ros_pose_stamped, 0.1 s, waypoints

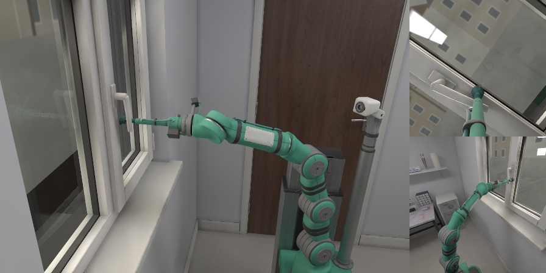R 226 -708 1382, 0 -100 2, -71 -1 -71, 40. Camera 1185 -313 1754, -91 -12 -39, -13 99 1
pose: {position: {x: 0.2256, y: -0.7083, z: 1.3817}, orientation: {x: 0.266, y: -0.648, z: 0.659, w: 0.274}}
gripper: {position: 0.0400}

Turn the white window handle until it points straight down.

pose: {position: {x: 0.2519, y: -0.7097, z: 1.3772}, orientation: {x: 0.264, y: -0.653, z: 0.654, w: 0.276}}
